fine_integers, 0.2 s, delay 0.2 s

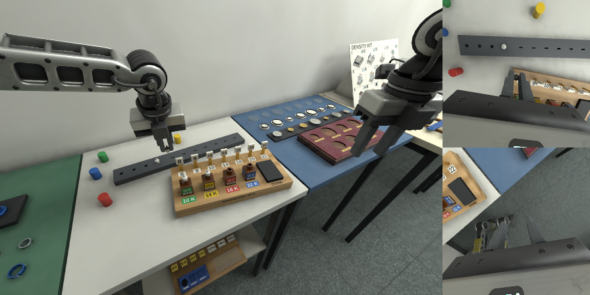R 400 -322 1002, 0 0 -100, 0 -100 0, 40. L 508 130 939, 22 5 -97, 24 -97 0, 11. Base. Camera 126 -3 1240, 78 -3 -63, -4 -100 0
40029,-32167,100177,31378,53,9,4023,50827,12977,93935,-30708,-3740,-3539,1091,0,0,0

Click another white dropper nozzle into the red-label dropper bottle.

40035,-32160,100203,31383,52,15,4023,47604,3146,93953,-31194,-730,-3600,50,-19,3,2
